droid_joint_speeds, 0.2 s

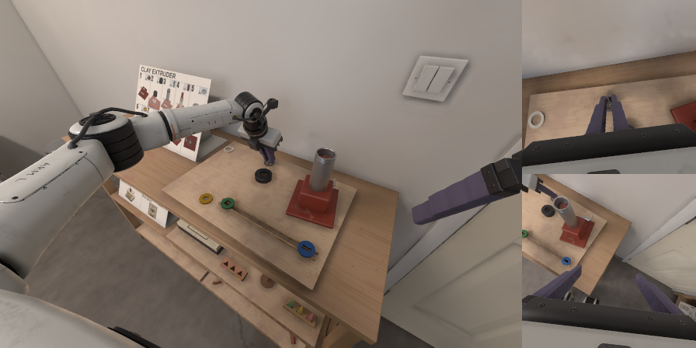R joints 101 52 -64 128 -84 104 66, 399 -189 241, 38 7 -92, 17 -98 0, 128. L joints 84 29 -88 62 -105 62 23, 706 205 34, 44 -10 -89, -22 -98 0, 13. Torso joints 344. Base. Head 21 41. Camera 149 30 461, 71 27 -65, 35 -94 0

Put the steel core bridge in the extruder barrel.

[0.00, 0.00, 0.00, 0.00, 0.00, 0.00, 0.00, 0.00, 0.00, 0.00, 0.00, 0.00, 0.00, 0.00, 0.00, 1.00, 0.000, 0.000, 0.000, 0.00, 0.00, 0.00]
